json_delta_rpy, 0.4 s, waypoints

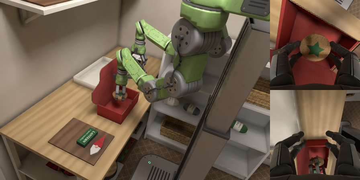R 427 -293 202, 0 0 -100, -100 2 0, 59, tips 18 -38 147, 18 38 146, -18 38 146, -18 -38 146. L 420 -54 112, 0 0 -100, -41 91 0, 78, tips 19 47 147, 18 -46 147, -18 -45 147, -18 47 146. Base. Camera 43 831 854, 25 -77 -59, -91 -39 13

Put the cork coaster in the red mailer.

{"right": {"position": {"x": 0.0, "y": 0.1, "z": 0.1}, "rotation": {"roll": 0.0, "pitch": 0.0, "yaw": -0.1}, "thumb": {"thumb_x": 0.0, "thumb_y": 0.9, "thumb_z": -0.1}, "index": {"index_x": 0.0, "index_y": 0.4, "index_z": 0.0}, "middle": {"middle_x": 0.0, "middle_y": 0.4, "middle_z": 0.0}, "ring": {"ring_x": 0.0, "ring_y": -0.4, "ring_z": 0.0}}, "left": {"position": {"x": 0.0, "y": 0.0, "z": -50.0}, "rotation": {"roll": -0.1, "pitch": 0.0, "yaw": 1.0}, "grip": 0.50, "thumb": {"thumb_x": -0.1, "thumb_y": -7.9, "thumb_z": -0.2}, "index": {"index_x": 0.0, "index_y": 13.0, "index_z": -0.4}, "middle": {"middle_x": 0.0, "middle_y": 12.9, "middle_z": -0.4}, "ring": {"ring_x": 0.0, "ring_y": -16.7, "ring_z": -0.6}}, "base": {"forward": 0.2, "left": -0.2, "turn_left": 0.0}}
